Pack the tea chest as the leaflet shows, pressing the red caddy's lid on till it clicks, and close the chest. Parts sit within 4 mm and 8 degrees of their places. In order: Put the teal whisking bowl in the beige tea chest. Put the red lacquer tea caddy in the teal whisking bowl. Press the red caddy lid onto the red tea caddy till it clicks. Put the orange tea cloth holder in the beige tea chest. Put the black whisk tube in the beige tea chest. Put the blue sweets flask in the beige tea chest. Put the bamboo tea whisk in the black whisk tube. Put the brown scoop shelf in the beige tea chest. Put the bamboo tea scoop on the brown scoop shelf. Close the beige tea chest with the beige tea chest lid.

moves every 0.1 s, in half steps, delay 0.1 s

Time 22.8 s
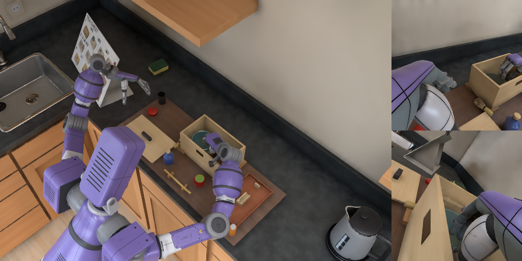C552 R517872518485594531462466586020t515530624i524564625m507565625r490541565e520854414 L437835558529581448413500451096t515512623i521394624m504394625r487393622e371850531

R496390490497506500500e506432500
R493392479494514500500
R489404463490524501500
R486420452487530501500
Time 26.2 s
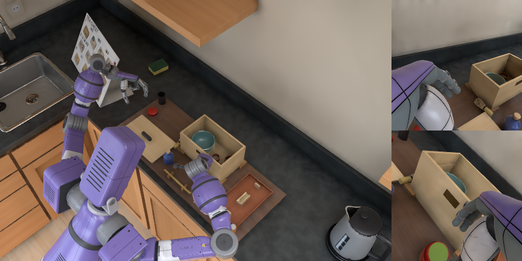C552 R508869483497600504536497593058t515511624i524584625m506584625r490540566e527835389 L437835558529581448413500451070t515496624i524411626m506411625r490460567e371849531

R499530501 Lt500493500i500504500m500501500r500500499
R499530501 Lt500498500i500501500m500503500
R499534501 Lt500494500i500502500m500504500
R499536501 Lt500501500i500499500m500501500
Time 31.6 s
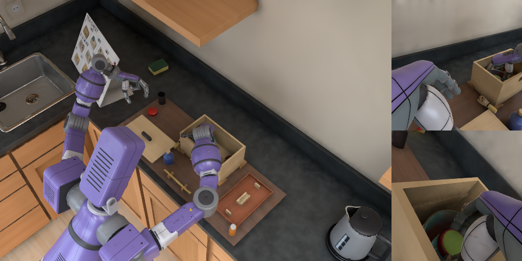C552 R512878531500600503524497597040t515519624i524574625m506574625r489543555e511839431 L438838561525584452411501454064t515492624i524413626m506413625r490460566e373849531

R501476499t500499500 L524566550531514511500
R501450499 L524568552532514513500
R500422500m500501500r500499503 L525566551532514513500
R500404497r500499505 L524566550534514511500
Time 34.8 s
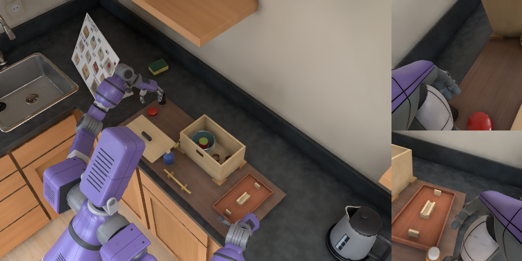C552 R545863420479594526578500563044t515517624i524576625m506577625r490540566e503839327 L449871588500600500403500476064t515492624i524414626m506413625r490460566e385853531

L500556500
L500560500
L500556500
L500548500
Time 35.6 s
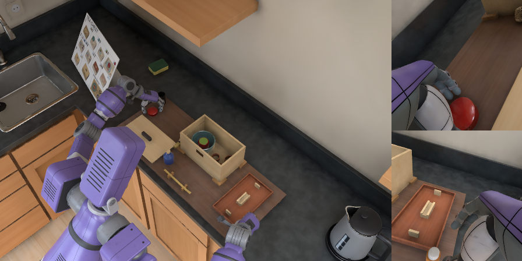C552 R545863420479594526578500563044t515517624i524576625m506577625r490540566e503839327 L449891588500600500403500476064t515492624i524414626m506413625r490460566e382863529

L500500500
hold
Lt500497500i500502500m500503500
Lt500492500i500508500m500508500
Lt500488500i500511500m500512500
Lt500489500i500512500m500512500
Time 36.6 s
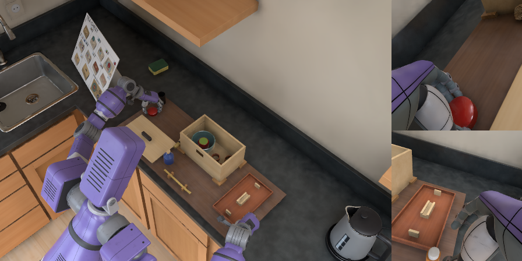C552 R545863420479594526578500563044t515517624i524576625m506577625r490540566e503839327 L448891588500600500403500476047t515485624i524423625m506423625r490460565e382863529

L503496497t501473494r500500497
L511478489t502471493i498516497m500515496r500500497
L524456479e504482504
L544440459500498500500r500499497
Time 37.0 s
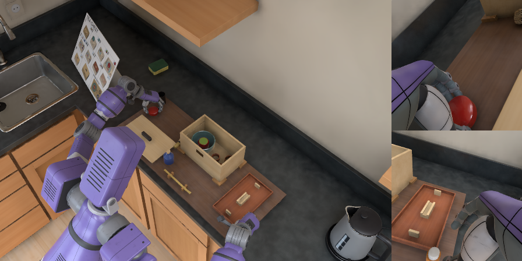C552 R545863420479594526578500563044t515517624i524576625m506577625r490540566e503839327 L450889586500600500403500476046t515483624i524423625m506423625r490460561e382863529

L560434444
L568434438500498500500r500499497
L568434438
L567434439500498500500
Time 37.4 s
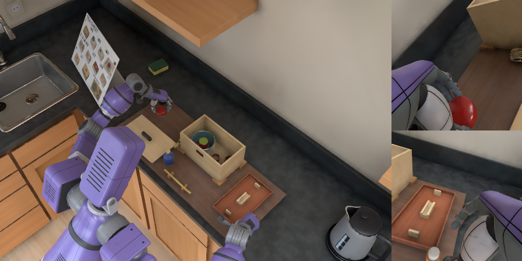C552 R545863420479594526578500563044t515517624i524576625m506577625r490540566e503839327 L463875575500600501403500475045t515484624i524424625m506423625r490459558e387859530

L568434438500496500500r500499499
L570436437
L571442435499498499500
L575454431499498499500
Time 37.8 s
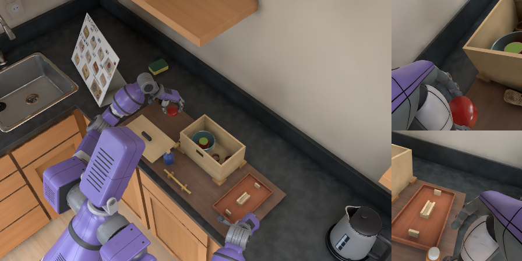C552 R545863420479594526578500563044t515517624i524576625m506577625r490540566e503839327 L478861561500600501404500473045t515484624i524424625m506423625r490458556e398854529

L578468428500496500500
L582482427
L584492425500496500500
L580498427e558486473
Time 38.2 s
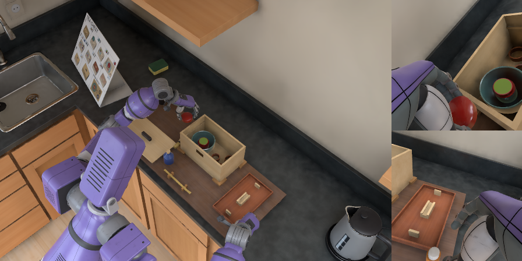C552 R545863420479594526578500563044t515517624i524576625m506577625r490540566e503839327 L495855546500600500404500470045t515484624i524424625m506423625r490458556e412850526

L577498430500498500500
L561500445
L544502459500498497500
L521500479
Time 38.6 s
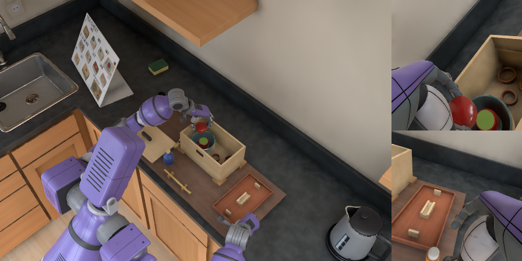C552 R545864420479594526578500563044t515517624i524576625m506577625r490540566e503839327 L510854532499600500405499469045t515484624i524424625m506423625r490458556e424847520

hold
L500500500500500500500
hold
L500504500
L501526501
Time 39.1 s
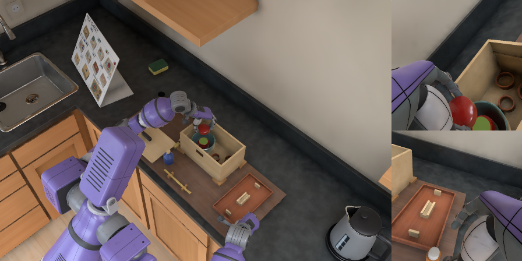C552 R545863420479594526578500563044t515517624i524576625m506577625r490540566e503839327 L512855531500600500405500468045t515484624i524424625m506423625r490458556e426847518

L501554501500500503500
L501574501
L500578500
L499562501
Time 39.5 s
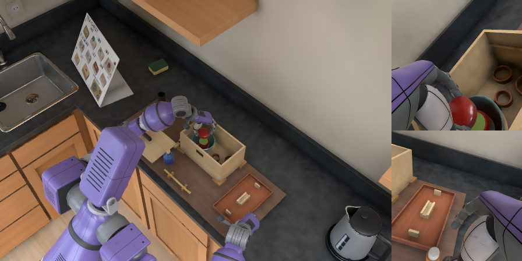C552 R545863420479594526578500563044t515517624i524576625m506577625r490540566e503839327 L512864531499600500405499468045t515484624i524424625m506423625r490458556e425853518

L499542501
L500530500
L500528500
L500516500
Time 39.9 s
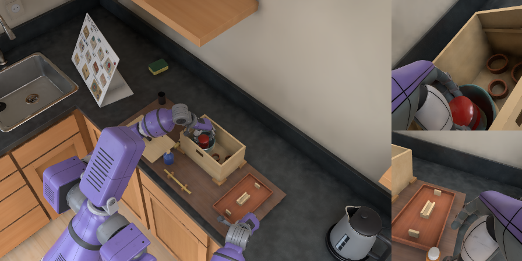C552 R545863420479594526578500563044t515517624i524576625m506577625r490540566e503839327 L512875531499600500405499468045t515484624i524424625m506423625r490458556e422859518

hold
hold
L500508500t504467491i499516497m499516496r500499499
L500512500
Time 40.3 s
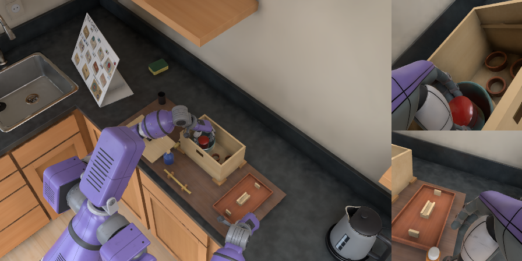C552 R545863420479594526578500563044t515517624i524576625m506577625r490540566e503839327 L512877531499600500405499468045t515484624i524424625m506423625r490458556e422860518

L500516500t504466491
L500522500
L500526500
L500526500
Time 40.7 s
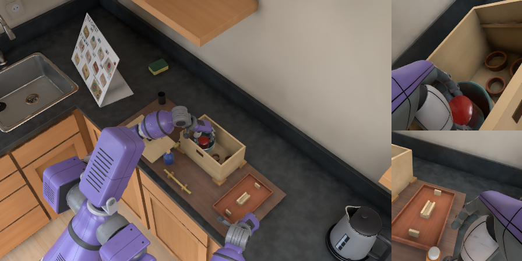C552 R545863420479594526578500563044t515517624i524576625m506577625r490540566e503839327 L512878531500600501405500468045t516484624i524424625m506424625r490457555e422861518

L500526500
Lt502467491i498516497m500516496
L499516501
L499504501
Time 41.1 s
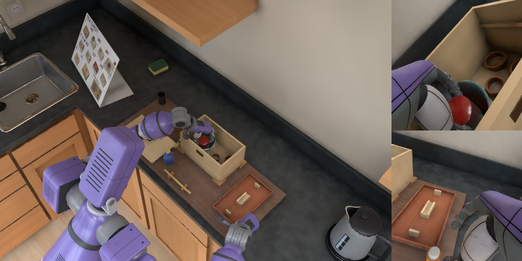C552 R545863420479594526578500563044t515517624i524576625m506577625r490540566e503839327 L512878531501600501405501468045t516484624i524425625m505424625r490457555e421862518

L500496503
L500488500
L500480500
L500478500
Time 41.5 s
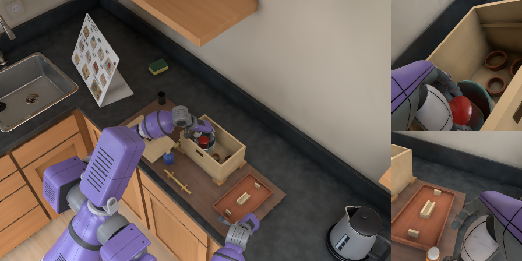C552 R545864420479594526578500563044t515517624i524576625m506577625r490540566e503839327 L512877531499600500405499468045t516484624i524425625m506424625r490457555e422861518

L500488500
hold
L500498500
hold
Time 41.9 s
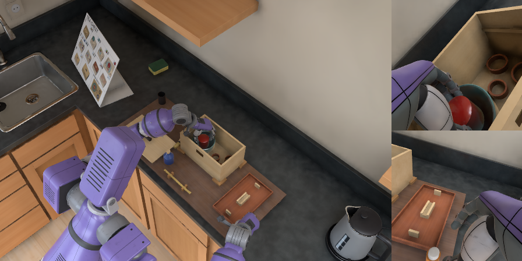C552 R545863420479594526578500563044t515517624i524576625m506577625r490540566e503839327 L512874531499600500405499468045t516484624i524425625m506424625r490457555e423859518

L500500500
L501508501e497498503
L503516500
L501520501
L500520500
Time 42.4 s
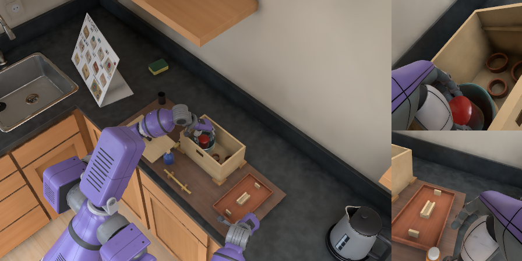C552 R545863420479594526578500563044t515517624i524576625m506577625r490540566e503839327 L512876531499600500405499468045t516484624i524425625m506424625r490457555e422859518

L500510500
hold
hold
Lt501474494i498512498m500512497
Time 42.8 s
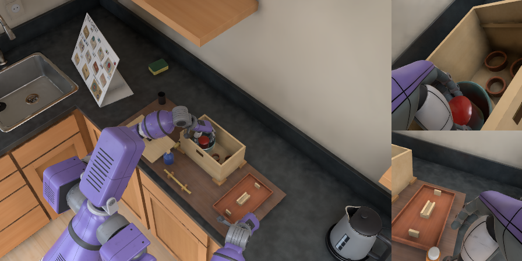C552 R545863420479594526578500563044t515517624i524576625m506577625r490540566e503839327 L512878531499600500405500468045t516484624i524425625m506424625r490457555e422860518

Lt500491499i499504499m500504499
Lt500501500i500499500m500499500
Lt500501500i500499500
Lt500501500i500498500m500498500
Lt500501500i500498500m500497500
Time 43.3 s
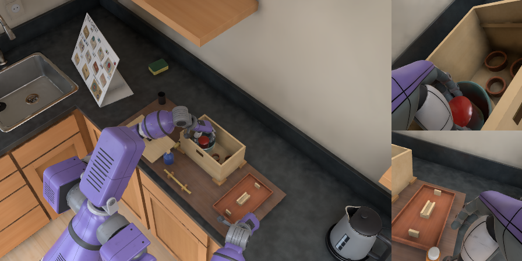C552 R545863420479594526578500563044t515517624i524576625m506577625r490540566e503839327 L512878531499600500405500468049t516487625i524423625m506423625r490457555e422860518

Lt500502500i500497500m500496500
Lm500496500
L500498500m500496500
L500478500
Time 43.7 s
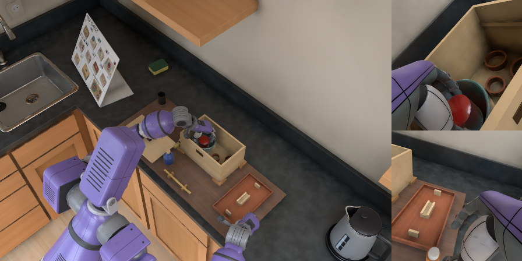C552 R545863420479594526578500563044t515517624i524576625m506577625r490540566e503839327 L512878531499600500405499468053t516488625i524420625m506420625r490457555e422861518

L501450501
L501422501
L497404503500498500500m500502500r500501503
L486402517499494499500t499499500r500501505
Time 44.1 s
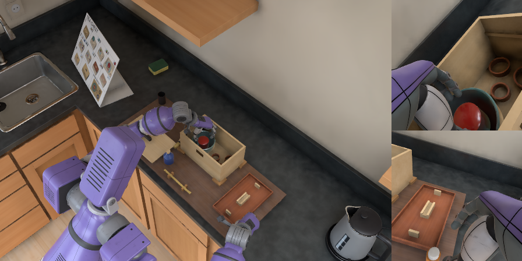C552 R545863420479594526578500563044t515517624i524576625m506577625r490540566e503839327 L512868531499600500405499468055t516489625i524420625m506417625r490457555e424855518

L470404535499492496500t499498500r500501505
L450430558497488494500m501501500r500501505
L435454576499482493500r500501505
L428476586499480493500r500501504e442496532
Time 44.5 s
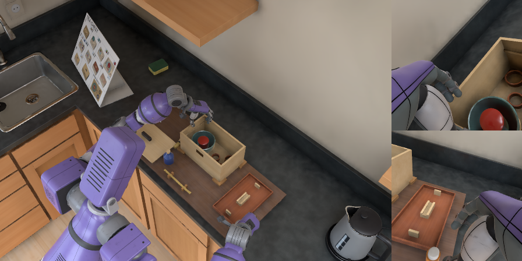C552 R545863420479594526578500563044t515517624i524576625m506577625r490540566e503839327 L506850538502600499407501462053t515487625i524420625m506419625r490458561e423845520

R500500500 L426490585497480492500r500501503e439500532
L425498586497478492500
L426506585497478492500
L429516585497480492500
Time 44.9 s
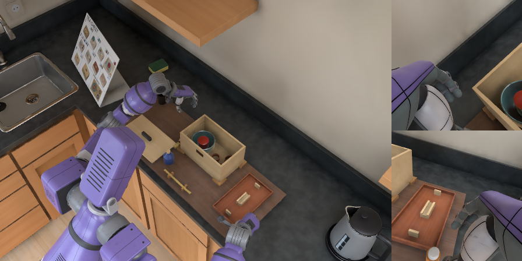C552 R545863420479594526578500563044t515517624i524576625m506577625r490540566e503839327 L490846556508600498415506448052t515487625i524420625m507419625r490460566e410845527

L427522586497480492500
L429528582497480492500
L429532582497480492500
L429534582497480492500
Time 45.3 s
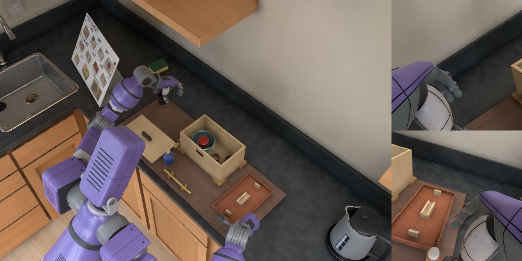C552 R545863420479594526578500563044t515517624i524576625m506577625r490540566e503839327 L475851574515599497424510436052t515487625i524420625m507419625r490460566e398849530

L429534582499480493500
L432534579499480493500
L435532576499482493500
L447526561497486494500
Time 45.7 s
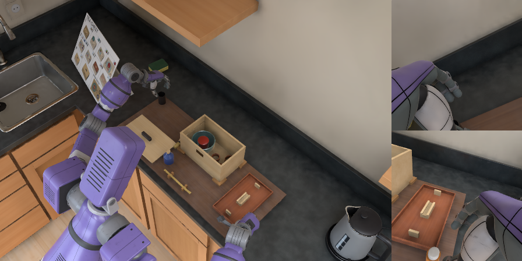C552 R545863420479594526578500563044t515517624i524576625m506577625r490540566e503839327 L460858592521598498435513425052t515487625i524420625m507419625r490460566e388853531

L463518545499488496500
L483510523
hold
hold
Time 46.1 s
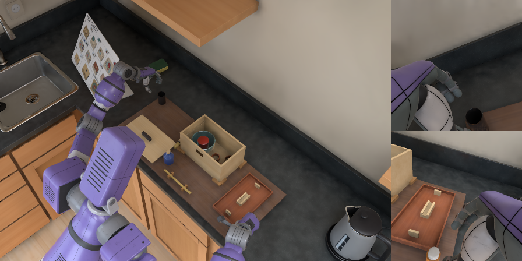C552 R545863420479594526578500563044t515517624i524576625m506577625r490540566e503839327 L452862602525597498442514420052t515487625i524420625m507419625r490460566e386853531

hold
L500500500i500499501m500501500
Lt500506501i498492502m499511497
Lt500515501i495484501m498529480
Lt500521499i494480498m499534461
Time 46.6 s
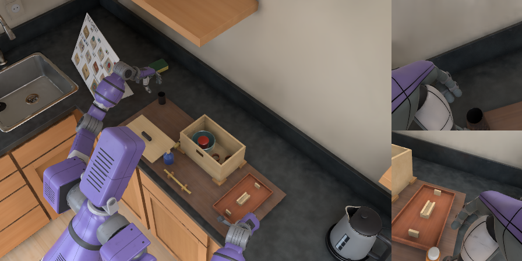C552 R545863420479594526578500563044t515517624i524576625m506577625r490540566e503839327 L452862602524597499442514420054t515488625i524417626m506423624r490460566e386853531

Lt500518497i494484496m501521461
Li496491497m501508475
Lm501501488
Lm500501494
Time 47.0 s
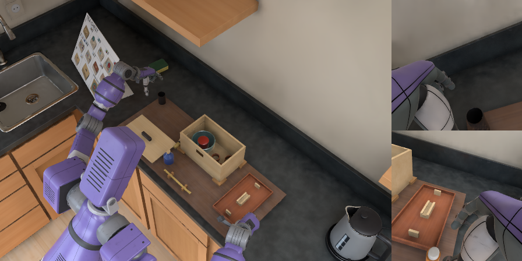C552 R545863420479594526578500563044t515517624i524576625m506577625r490540566e503839327 L452862602524597499442514420070t515510623i516396624m506456581r490460566e386853531

Lt500501500m500500496
hold
hold
hold
hold
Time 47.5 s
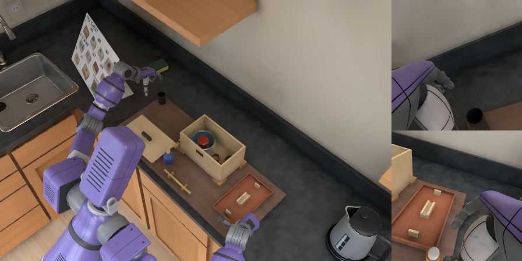C552 R545863420479594526578500563044t515517624i524576625m506577625r490540566e503839327 L452862602524597499442514420072t515512623i516394623m506456574r490460566e386853531

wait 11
R496518504 Lt500495501i499504501
R491536511 Lt500488501i499514502
R487552516501500501500 Lt500484501i500518502
R486556517 Lt500486501i500515501
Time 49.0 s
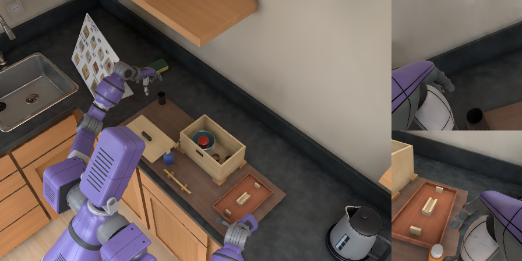C552 R544869421479594526578500563044t515517624i524576625m506577625r490540566e503839327 L452862602524597499442514420059t515504624i515404625m506456574r490460566e386853531

R487552516m500499500 Lt500487500i500512500
R489544514 Lt500487500i500511500
R491538511 Lt500489500i500511500
R494530508 Lt500490500i500512500
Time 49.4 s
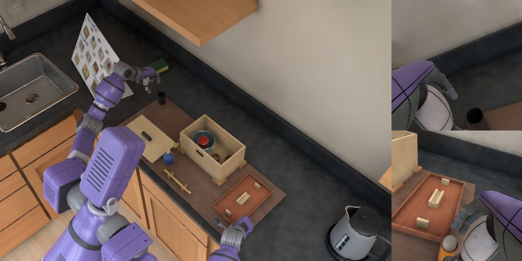C552 R541879425478594527578500563044t515517624i524576625m506576625r490540566e503839327 L452862602524597499442514420033t515487624i515421626m506456574r490460566e386853531

R496516504 Lt500491500i500513500
Lt500491500i500506500
Lt500491500i500506500
Lt500494499i501510498m500500499r500500499
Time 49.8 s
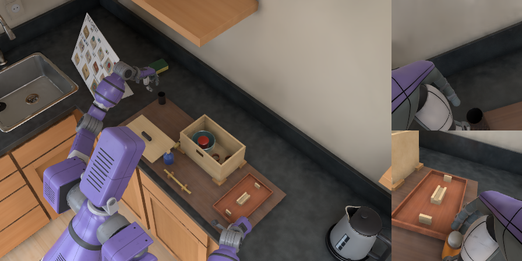C552 R540882425478594527578500563044t515517624i524576625m506576625r490540566e503840327 L452862602524597499442514420016t515476625i515433626m506457574r490460566e386853531

Lt500499500i500503500m501500500r501500500
R500500500t500503500i500498500m500497500 Lt500497499i500503499m500500501r501500500
Rt500508500i500492500m500491500 Lt500499500i499497500m500500501r500500501
Rt500512500i500489500m500488500
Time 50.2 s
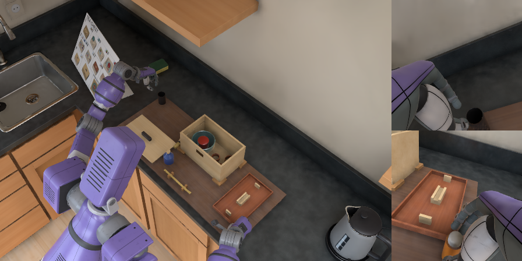C552 R540882425478594527578500563041t515519624i524575625m506574625r490540566e503840327 L452862602524597499442514420008t515471624i516439625m506457574r491460566e386853531

Rt500511500i500489500m500487500
Rt500510500i500490500m500494500
Rt500499500i499500500m500498499
Rt501506498i499499499m500496498r500500499
